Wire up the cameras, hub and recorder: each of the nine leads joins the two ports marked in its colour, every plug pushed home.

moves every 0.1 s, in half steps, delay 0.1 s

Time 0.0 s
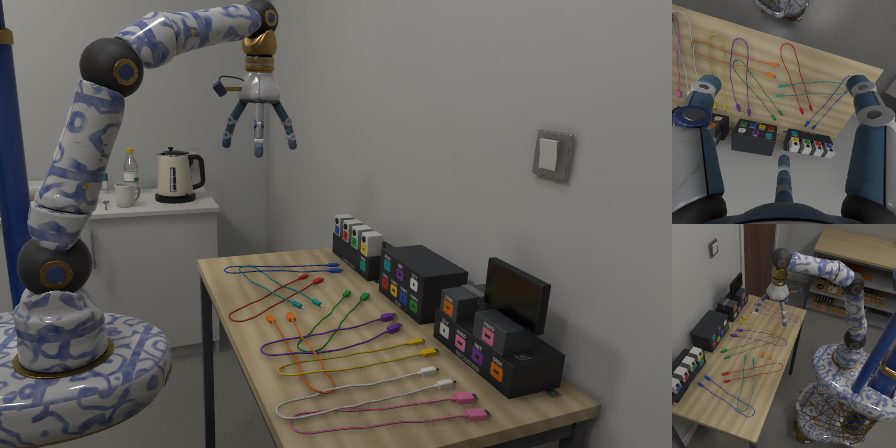C516 R462541541499600500487500599142t500418647i571541647m429541647e409504483

hold
R500494500
R500482500e500482500
R500466500e498464500
R500452500e500456500
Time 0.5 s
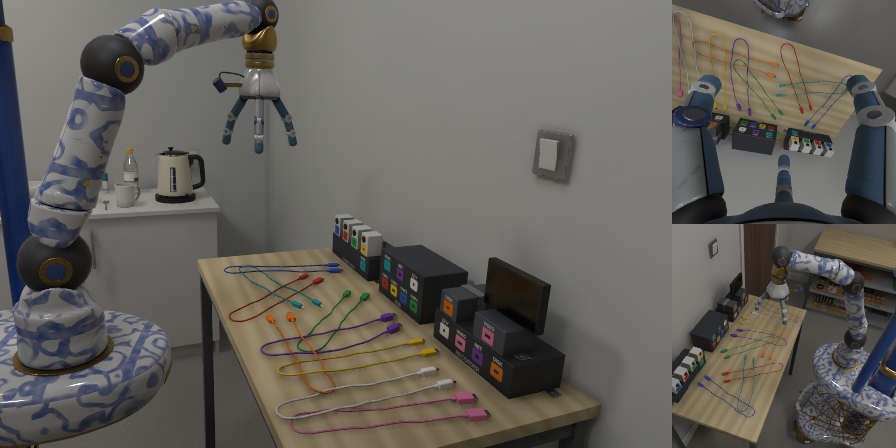C516 R462538541499600500487500599142t500418647i571541647m429541647e410503483

R500446500e504458503
R500454500e502460500
R500460500e500460500
R500460500e498458500
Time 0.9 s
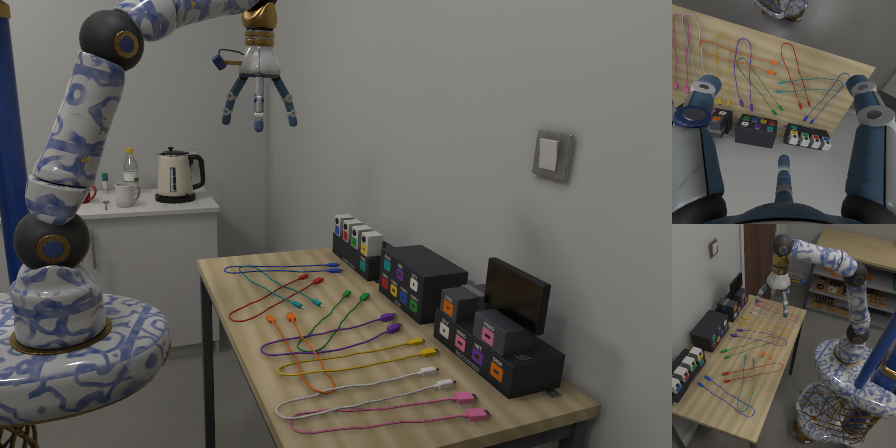C516 R462528541499600500487500599142t500418647i571541647m429541647e410493484

R500468500e496456497
R500484498e495470495
R500496500
R500500500
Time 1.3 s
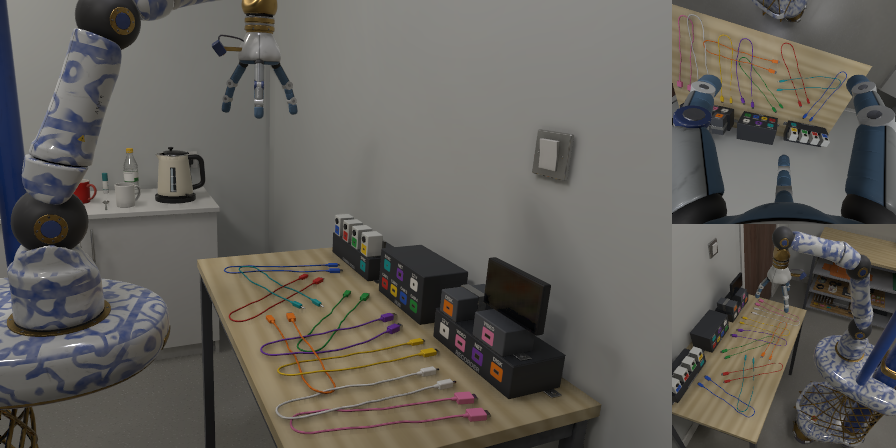C516 R462522541499600500487500599142t500418647i571541647m429541647e409485483

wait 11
Rt500502500i499499500m501499500
Rt500507500i494497500m506497500
Rt500512500i490494500m510494500
Rt500511500i490495500m510495500
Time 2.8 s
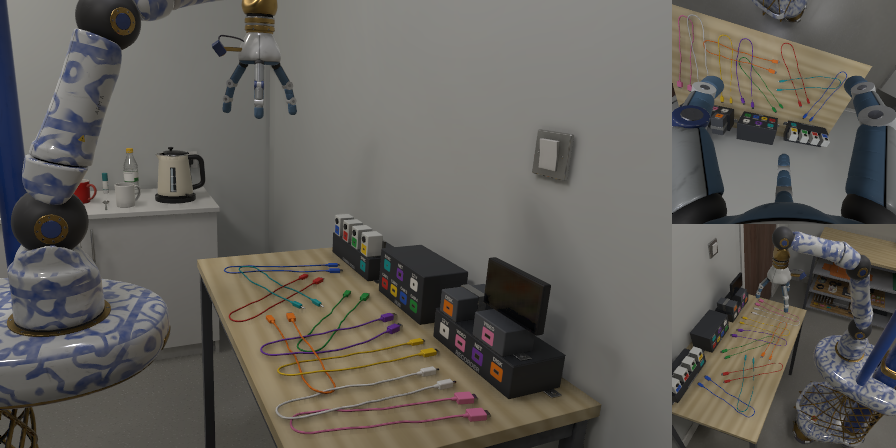C516 R462522541499600500487500599139t500423647i567539647m433539647e409485483

Rt500509500i491495500m509495500
Rt500506500i491495500m509495500
Rt500505500i491494500m509494500
Rt500505500i491495500m509495500
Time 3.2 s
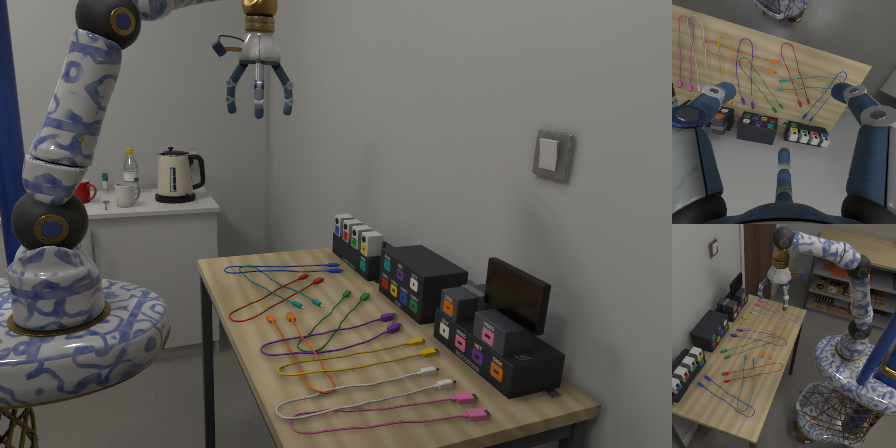C516 R462522541499600500487500599113t500434647i555532647m445532647e409485483

Rt500506500i491495500m509495500
Rt500507500i491495500m509495500
Rt500508500i490494500m510494500
Rt500508500i490494500m510494500
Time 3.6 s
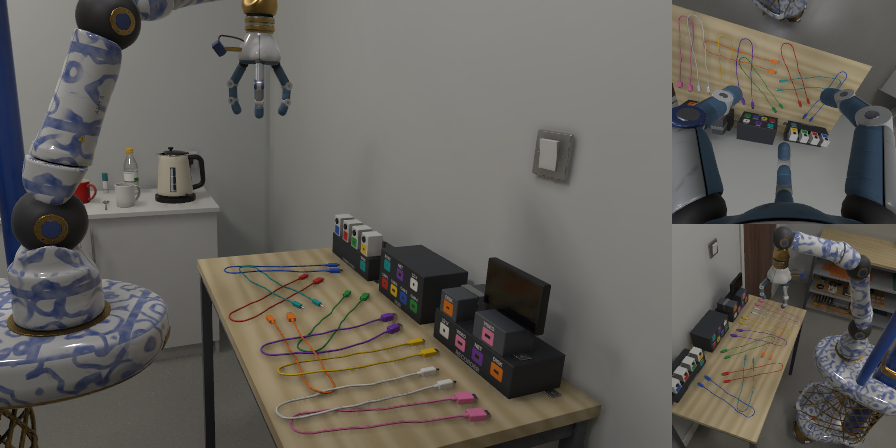C516 R462522541499600500487500599092t500442647i545526647m455526647e409485483

Rt500508500i490494500m510494500
Rt500508500i490494500m510494500
Rt500508500i489494500m511494500
Rt500511500i489493500m511493500
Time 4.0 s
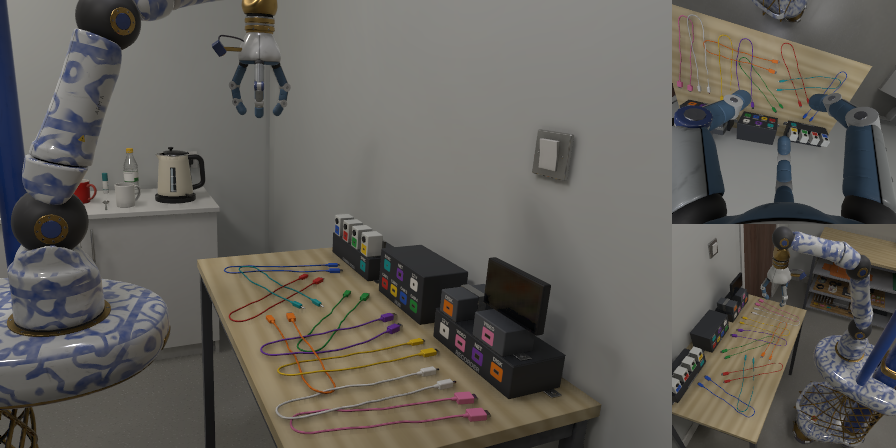C516 R462522541499600500487500599068t500451647i534519647m466519647e409485483

Rt500512499i489494499m511494499
Rt500512499i495497499m505497499
Rt500513500i495497500m505497500
Rt500512500
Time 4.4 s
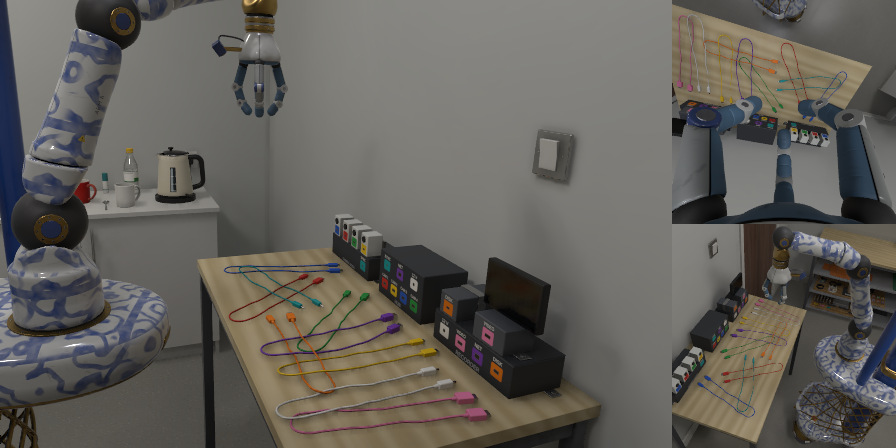C516 R462522541499600500487500599043t500465646i523513646m477513646e409485483

Rt500502500i496497499m504497499
Rt500512495i482490491m518490491
Rt500503500i500500499m500500499
Rt500510497i491495496m509495496
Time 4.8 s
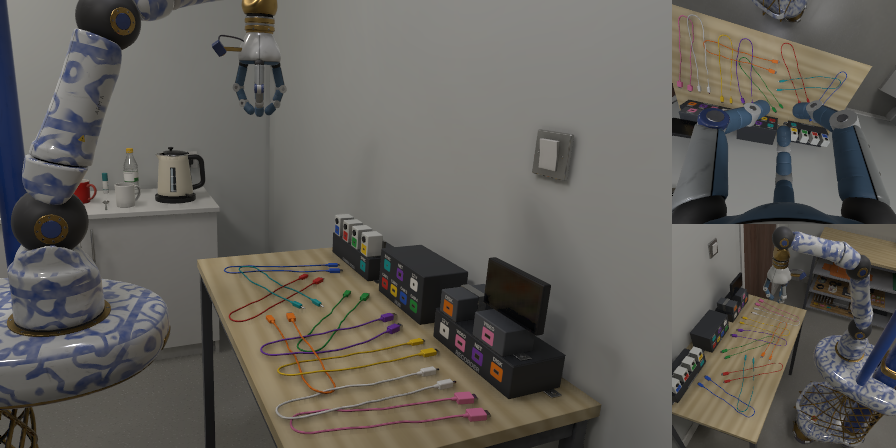C516 R462522541499600500487500599021t500476645i514508643m486508643e409485483

Rt500498502i509505504m491505504
hold
Rt500496502
hold
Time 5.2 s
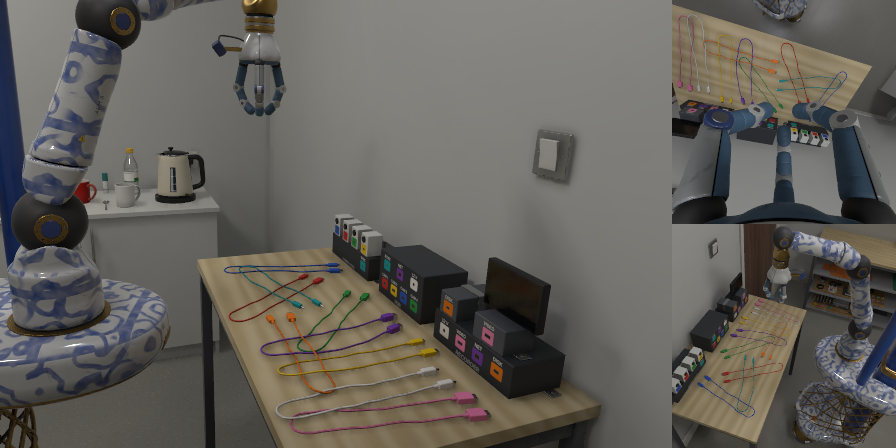C516 R462522541499600500487500599028t500477646i519511646m481511646e409485483

B504504508
B511512523
B519522540
B525530553
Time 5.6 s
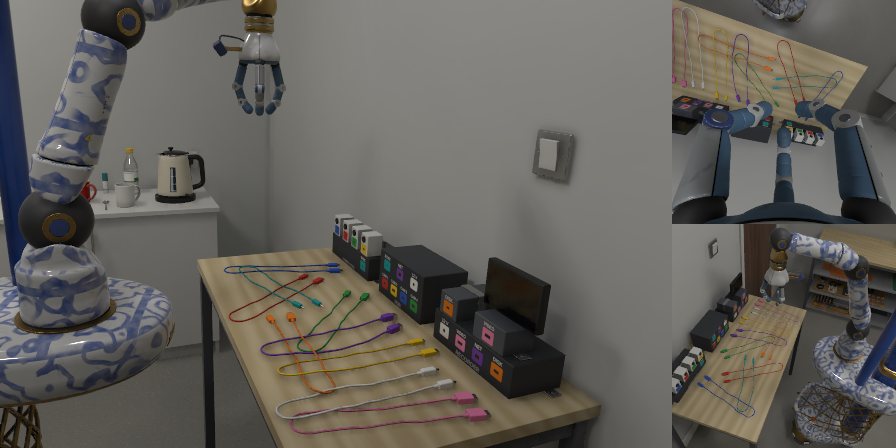C516 R461522548499600500483500599032t500476646i521512646m479512646e411485487

B528534560
B527533559
B524528552
B519522541
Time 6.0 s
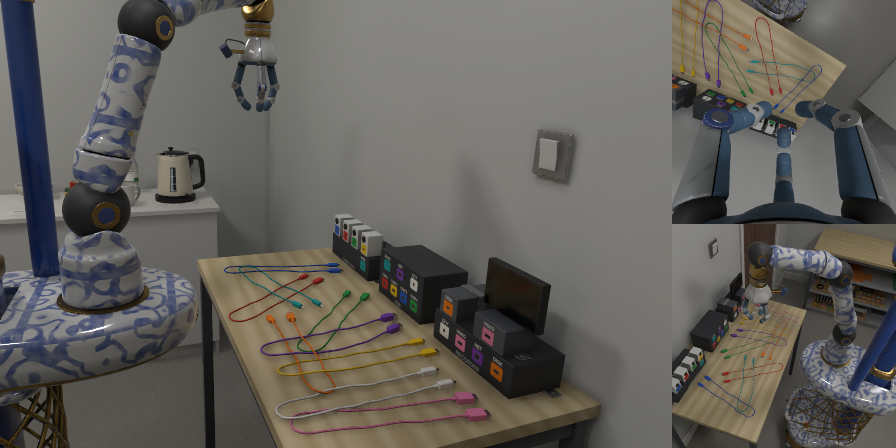C516 R454522579499600499466500594032t500476646i521512646m479512646e416485509

B511512523
hold
hold
hold
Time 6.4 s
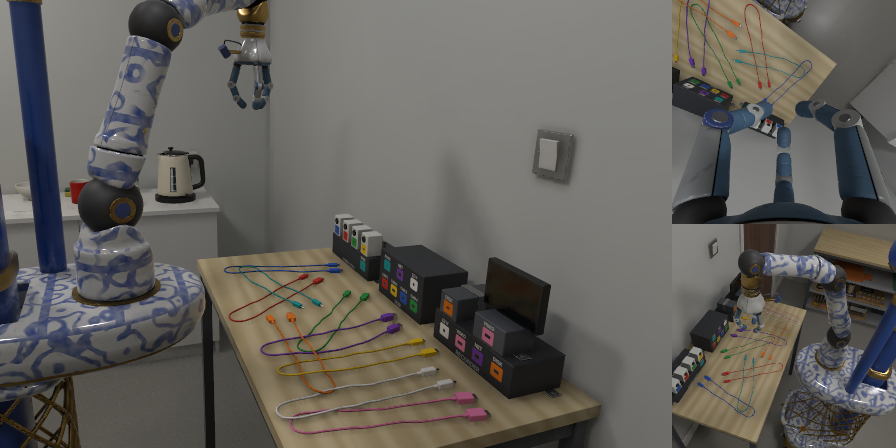C516 R451522588499600499460500592032t500476646i521512646m479512646e417485519

hold
hold
hold
hold
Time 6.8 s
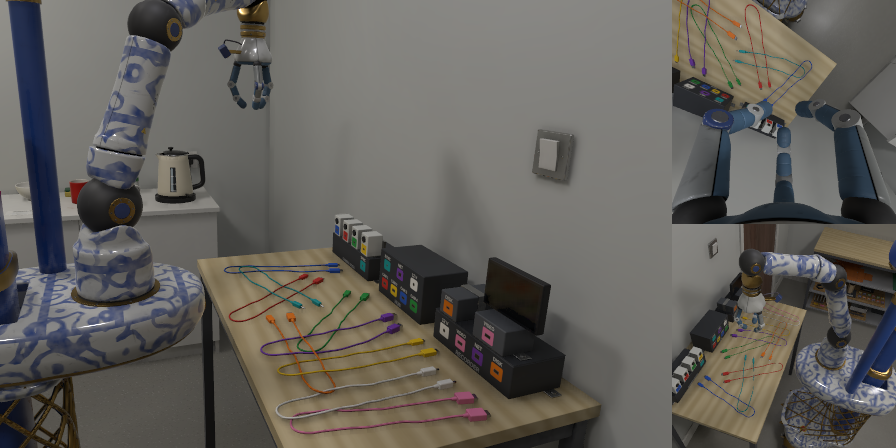C516 R451522588499600500461500592032t500476646i521512646m479512646e417485519

hold
R500500500
R500504504502504501500
R500512513505512503500
R500520522509520505500
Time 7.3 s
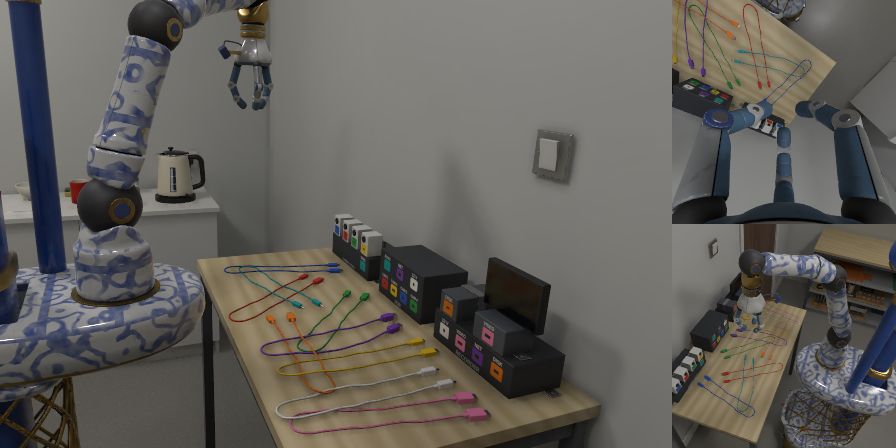C516 R451523589499600501463499593032t500476646i521512646m479512646e417485519

R498526530512528506500
R496532538515538510500
R496540547519548515500
R496546555522556518500
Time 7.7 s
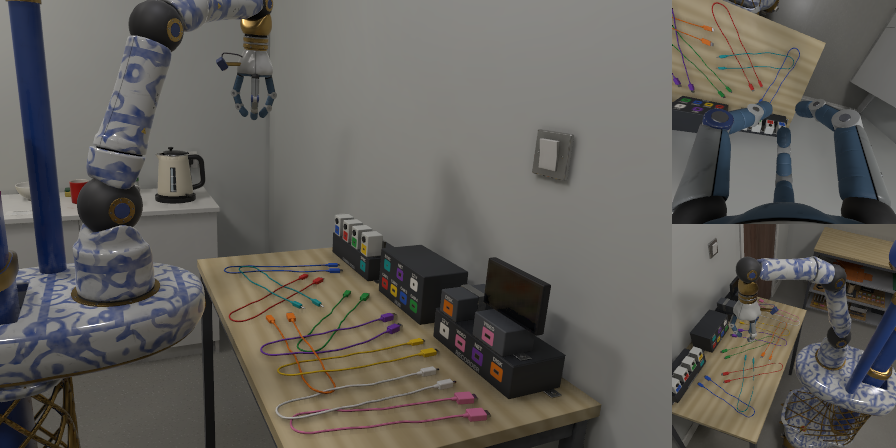C516 R450530597494599511487489599032t500476646i521512646m479512646e417485519

R494548558524566524500
R497548562524576528500e507500490
R502550562524586535500
R507550560524594544500
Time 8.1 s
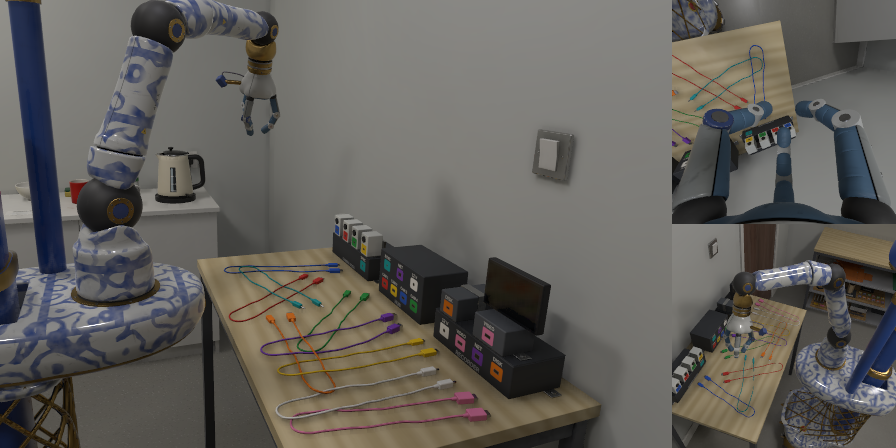C516 R449540610487594531541476588032t500476646i521512646m479512646e418485518

R512550556523602551500
R525552547523608555500e506498489
R537554537523616559500e506498488
R549554523522620566500e506498489
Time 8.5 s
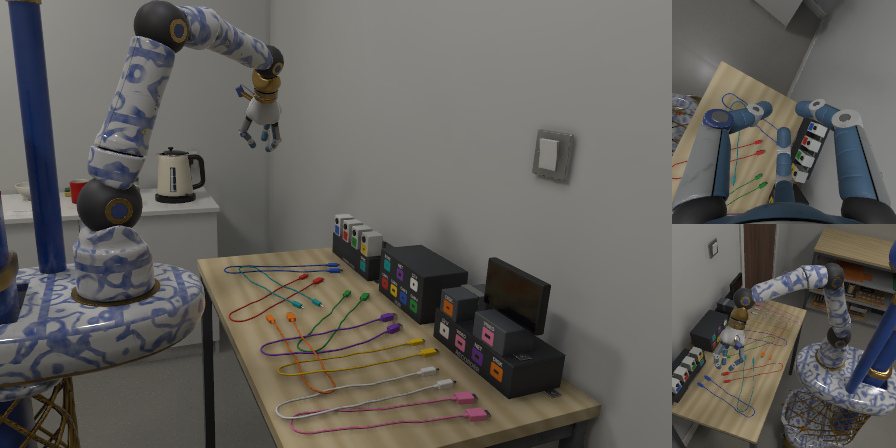C516 R453552623487582556596496528032t500476646i521512646m479512646e420485518

R557558507523622568500e505500491
R570564487523626568500e505500491
R578570467524628567500e506500492
R579578453526628563500e514504498
